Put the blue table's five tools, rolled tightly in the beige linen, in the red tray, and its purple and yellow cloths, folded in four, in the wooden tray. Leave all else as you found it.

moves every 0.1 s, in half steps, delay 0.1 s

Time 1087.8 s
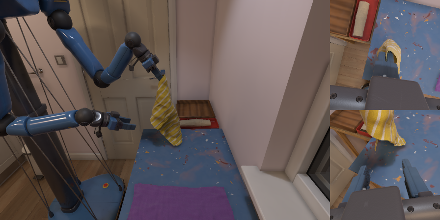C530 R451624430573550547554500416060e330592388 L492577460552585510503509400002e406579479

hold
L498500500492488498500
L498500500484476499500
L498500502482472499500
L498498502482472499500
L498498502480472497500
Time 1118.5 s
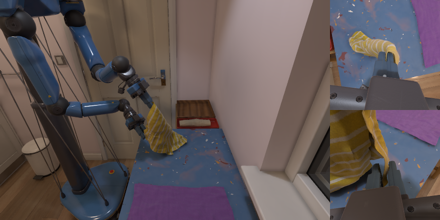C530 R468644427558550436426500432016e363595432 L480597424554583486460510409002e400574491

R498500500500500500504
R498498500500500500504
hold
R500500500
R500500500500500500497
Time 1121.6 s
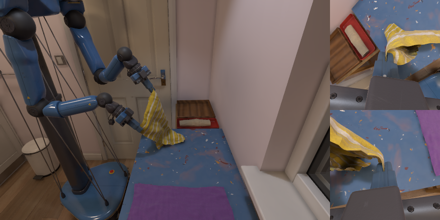C530 R463629424571568486496484401002e342594428 L478593463554584493429542443002e394586510

R502470506480472509500 L496494534514516499500
R502470506480472509500 L495494532512514497500
R502470506480472511500 L493496530512514497500
R504468508480472511500 L493496530514514497500
R504468508482472509500 L493496530514514499500
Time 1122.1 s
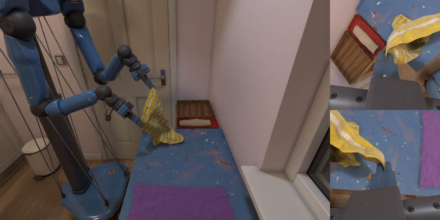C530 R464620426568573492525467409002e347595428 L477592472555583496423549460002e391588514

R502468506482470509500 L493496528512514499500
R502468508480470509500 L493498526512516497500
R502470508480472509500 L495498524512516497500
R504470508482472509500 L495498522512514499500
R502472506482472509500 L493498520512514499500
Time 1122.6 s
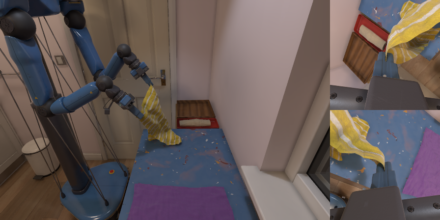C530 R465612428563577497552455427002e354595429 L475591479556583497419554478002e389589517

R502474504482476507500 L493498518510512500500
R502474504484478505500 L495498516506508500500
R502474504484478503500 L495500514504506500500
R502474504486480503500 L493500514504506500500
R504474506486480503500 L493500514504506500500
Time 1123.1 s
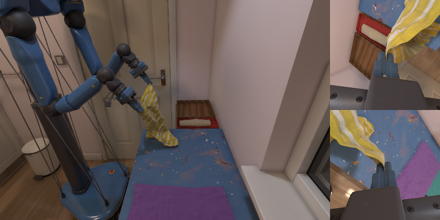C530 R466604429560580498568448448002e360595429 L473591483556583498417555488002e387590520

R504474504484480503500 L495500514504506500500
R502476504484480503500 L495500512504506500500
R502476504486480503500 L495498512506506500500
R502476504486480503500 L495498512506506500500
R502476502484478503500 L492500510504506500500
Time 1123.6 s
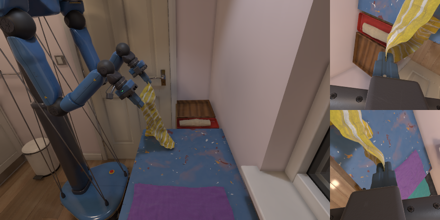C530 R467598430558581498577444470002e367595429 L472591487556583498417556496002e386591522

R502476502484478505500 L492500508504506500500
R502476504486480505500 L494500506504506500500
R502478504486480503500 L494500506504508500500
R502480504486482503500 L494500504504506500500
R502488502492488502500 L496500502
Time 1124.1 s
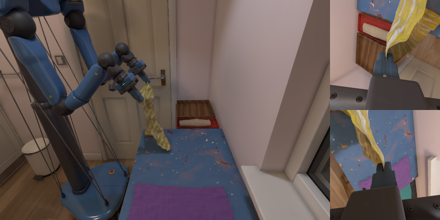C530 R468591431556583498583444496002e373594429 L470591489556583498417556503002e384592523

R500496500498496500500
hold
hold
hold
R484500501 L482500501500502500500
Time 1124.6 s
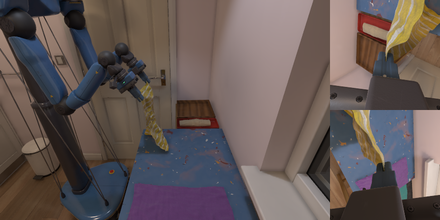C530 R467591431556583498583444496002e374594429 L470591489556583498417556503002e384592523

R466502502 L466502504
R460502502 L460502504
R460504502498500502500 L460504502
R462508502 L464506502
R466510502 L468510503500500502500
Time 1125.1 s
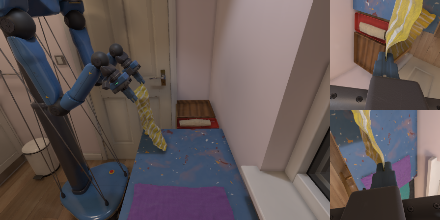C530 R457592431555583497583445497002e364595429 L460592490556583497417556504002e376594526

R470512501 L468512501
R472512501 L470512501500500502500
R472512501500500502500 L470512503
R470512501 L472514501
R472516501 L474516501500500502500
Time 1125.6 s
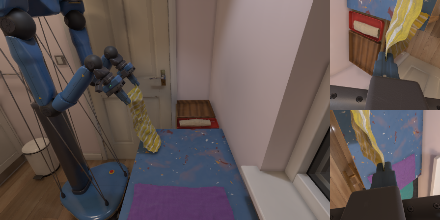C530 R449596432555584497584445496002e354595428 L452596490555584497416555503002e369595531

R474520501 L474518503
R476524501500500502500 L474522501
R476526501 L476528501
R476530501 L478532501
R478534501 L478534501500500502500
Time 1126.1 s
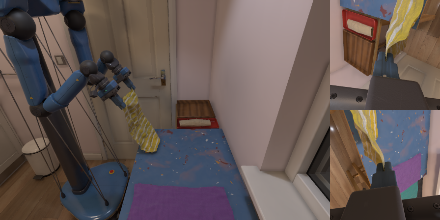C530 R442603432554584497584446496002e343594427 L445603491554584498416554503002e362595536

R480536501 L478536501
R482536501 L482536501
R484536501500500502500 L486534501
R488534501 L488534501
R492532500 L490534500
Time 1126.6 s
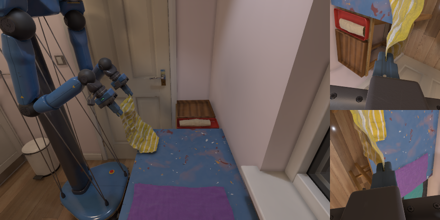C530 R438614432553585497585447496002e333592426 L440614491553585498415553503002e355595542

R494532500 L492532502
R492532500 L494532500
R492532500 L494532500
R494532500 L494532500
R496532500 L494532500
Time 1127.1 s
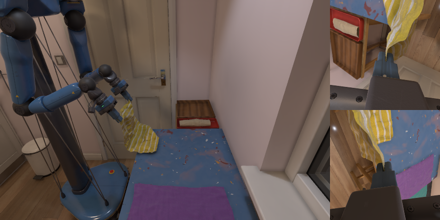C530 R436622432553585497585447496002e327591425 L438622491553585498416553503002e352594546

R496532500 L496532500
R496534500 L498532500
R496534500 L498534500
R498530500 L498532500
R500518500 L498518500
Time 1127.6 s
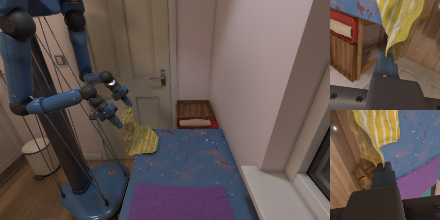C530 R435632432553585497585447496002e325590425 L438632491553585498415553503002e350594548

hold
hold
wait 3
L500500500
B495500500
B483501501
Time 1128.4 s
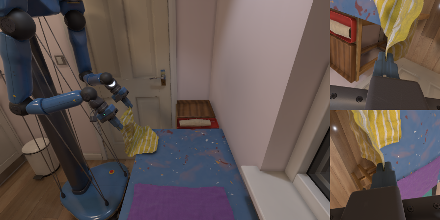C530 R435632432553585497585447496002e324590425 L437632491553585498415553503002e349594548

B468501501
B459502501
B460502501
B470501501
B487500501
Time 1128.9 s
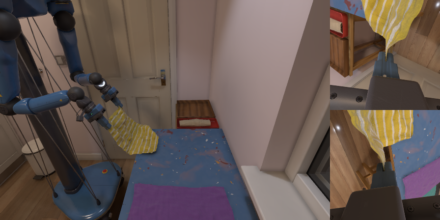C530 R414631435554584497584446497002e305590427 L416631494554584498416554503002e330594550

hold
hold
hold
hold
hold
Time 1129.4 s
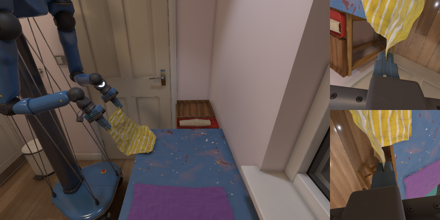C530 R418633434552585498585448497002e306590427 L420633493553585498415553503002e331594550

hold
hold
hold
R510504500
B500500500
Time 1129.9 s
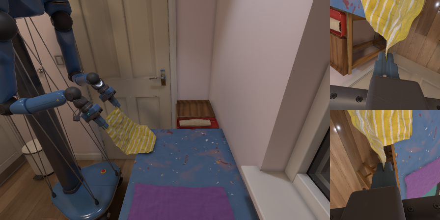C530 R416632435553585498585447497002e305590427 L418632493553585498415553503002e330594550

R500496500 L500496500
R502472498 L502472500
R512448498500500498500 L514448497500500498500
R522440497 L524440495
R528442495500500500500 L528442495
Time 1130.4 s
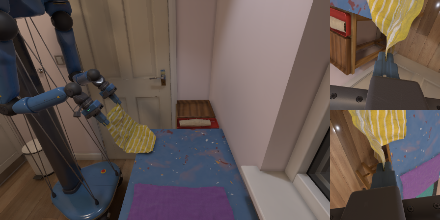C530 R418623434554584498584446497002e310591428 L420623493554584498416554503002e333595546

R528446495 L528444497
R524446495500500498500 L526446497502500498500
R520444497 L520446495
R518446499500500498500 L518446497500502498500
R518450499 L518450499
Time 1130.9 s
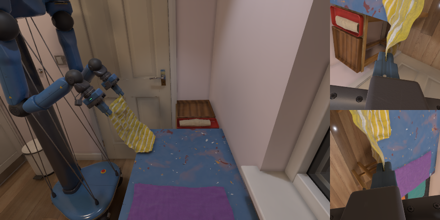C530 R425608433555584498584445496002e321594429 L427608492555584498416555504002e341595539

R520454497500500498500 L520454499500500498500
R522456497 L522456497500500496500
R522458499500500496500 L522456497500500496500
R520458499500500494500 L520458499500500496500
R518458499 L518458499500500496500
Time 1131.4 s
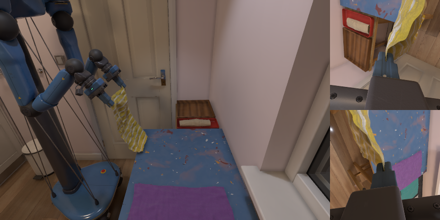C530 R431595433557582498582443496002e333595430 L433595491557582497418557503002e349595532

R516460499500500496500 L516458499500500494500
R516460499500500494500 L518462499
R518462499 L518464499502500496500
R520464499500500496500 L518464499502500494500
R518466499500500496500 L518466499500500494500
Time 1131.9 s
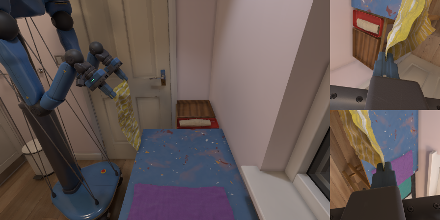C530 R436584432561579498579439496002e345595431 L438584491561579498421561504002e356594527

R516468499500500494500 L516468499500500496500
R514470499 L514468499500500496500
R514472499500500496500 L514472499500500496500
R508482502 L508482500
L502494500500500498500
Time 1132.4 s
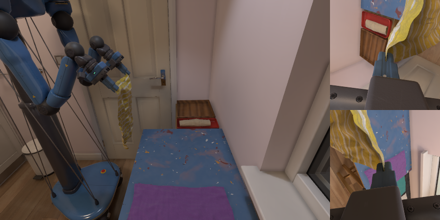C530 R439577432563577497577437496002e352594431 L442577491563577498423563503002e362592523

hold
hold
hold
hold
hold
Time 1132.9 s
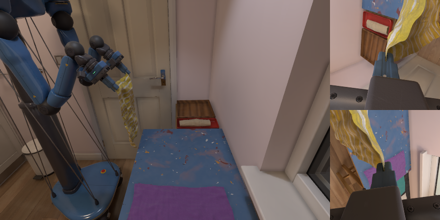C530 R439577432563577497577436496002e352594431 L442577491564577497423564503002e362592524

hold
hold
hold
hold
hold
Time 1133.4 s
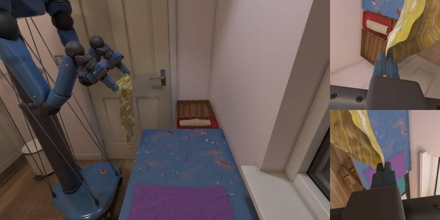C530 R439577432563577497577437496002e352594431 L442577491564577497423564503002e362592524

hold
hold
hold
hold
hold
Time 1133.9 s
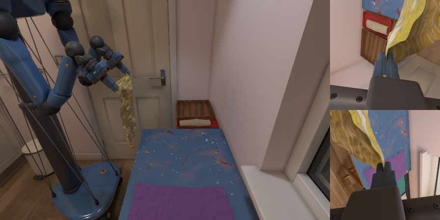C530 R439577432563577497577437496002e352594431 L442577491564577497423564503002e362592524

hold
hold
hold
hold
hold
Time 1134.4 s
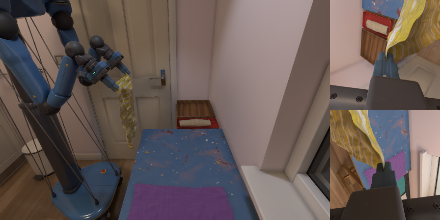C530 R439577432563577497577437496002e352594431 L442577491564577497423564503002e362592524

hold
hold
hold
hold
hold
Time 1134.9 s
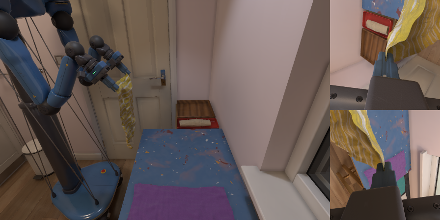C530 R439577432563577497577437496002e352594431 L442577491564577497423564503002e362592524

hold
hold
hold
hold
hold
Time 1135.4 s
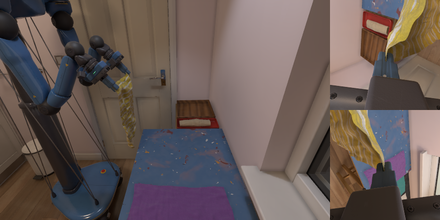C530 R439577432563577497577437496002e352594431 L442577491564577497423564503002e362592524

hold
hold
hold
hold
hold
R500502500 L500502500
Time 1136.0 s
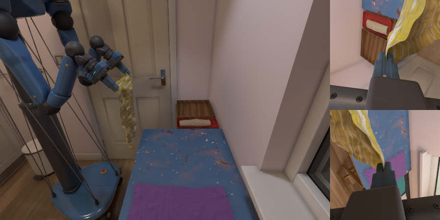C530 R439577432563577497577437496002e352594431 L442577491564577497423564503002e362592524

R500512500e498512500 L500510500e502512500
R500524500e500528500 L500524500e502526498
R500536500e498538500 L500538500e500538500
R500546500e490542498 L500548500e494542504
R500548500e490542498 L500548500e496542504
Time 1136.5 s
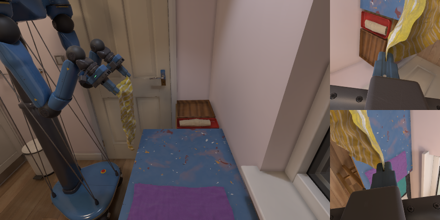C530 R439584432564577497577436496002e351602431 L442584491564577497423564503002e361600524

R500544500e494540500 L500544500e498540502
R500538500e498540500 L500540500e500540500
R500538500e500540500 L498538500e500540500
R500538500e500540500 L500536500e502540500
R500536500e502540500 L500536500e502538498
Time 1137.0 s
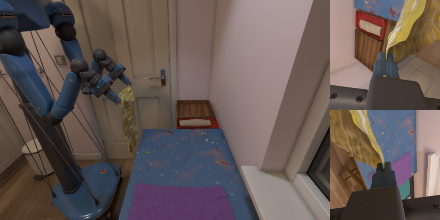C530 R439596432564577497577436496002e350613431 L442596491564577497423564503002e361611524

R500536500e500540500 L500538500e502540500
R500538500e498540500 L500540500e500540500
R500536500e500540500 L500536500e502538500
R500534500e502538500 L498532502e504538498
R500526500e510538500 L498526500e508536494
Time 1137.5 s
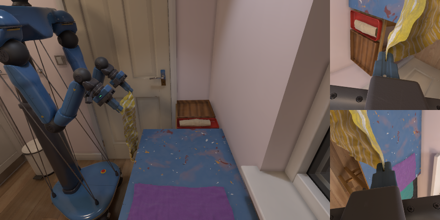C530 R440607432564577497577436496002e351624431 L442607491564577497423564503002e361622524

R500512500e510524500 L500514500e508522494
hold
hold
hold
hold
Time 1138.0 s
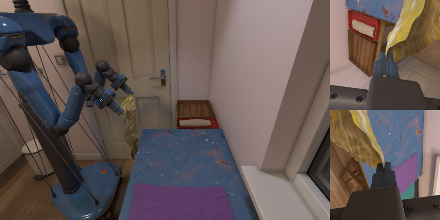C530 R440609432564577497577436496002e353627431 L442610491564577497423564503002e362624523

hold
hold
R516500499 L518500499500500502500
R532500499 L534500499
R542502500500498502500 L540502500500500502500
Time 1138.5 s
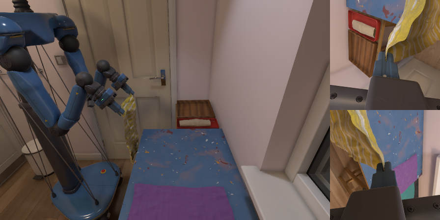C530 R443609432563577497577437496002e356626431 L446609491563578498423563503002e365624522

R542504500 L540504500500500502500
R540502498498500502500 L540504500500500502500
R538502498 L540502498
R538504500500500502500 L540502498500500502500
R540504498 L540502498
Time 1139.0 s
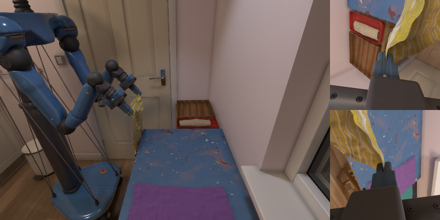C530 R456611432561579498579439497002e365624432 L458611491561579498421561503002e372621520

R544502498500500502500 L542504498500500502500
R544504498 L544506498500500502500
R544506498 L544506498
R544506498500500500500 L544506500
R544508498 L546508498
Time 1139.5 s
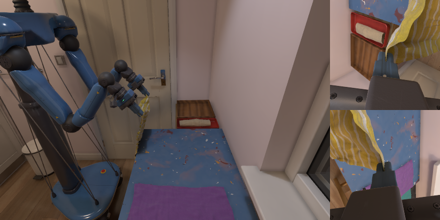C530 R468612431560580498580440497002e374620431 L471613490560580498420560503002e380617519

R546512498 L546512498500500500500
R548514498 L548514498
R550516498500500500500 L550516498
R550516498 L550516498500502500500
R550518500 L548516498
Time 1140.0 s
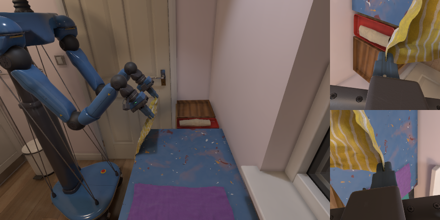C530 R481617431560580497580440497002e381617431 L484617490559580498420559504002e387613518

R548518500500500500500 L548518498500500500500
R546518498 L548520498
R546518498 L546520498
R546518498500498500500 L546518498500500500500
R544518498 L544518498
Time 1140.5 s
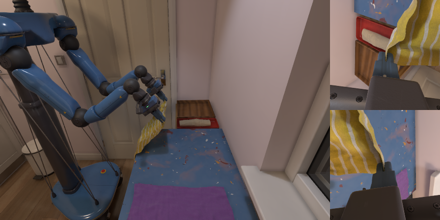C530 R495622430559581498580441497002e389612431 L497622489559581498419559503002e395608517

R542518498500500500500 L540518498
R540518498 L538518498
R538518498 L538518498
R536516499 L538518498
R536516499 L538516498
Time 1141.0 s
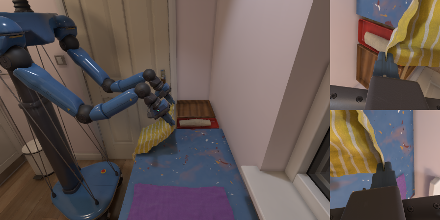C530 R506628430559581498581441497002e396607431 L509628488559581498419559503002e402602516

R536518499 L536518499
R536518499 L534518499
R534520499 L534518499
R532518499 L532518499
R532518499 L532520499
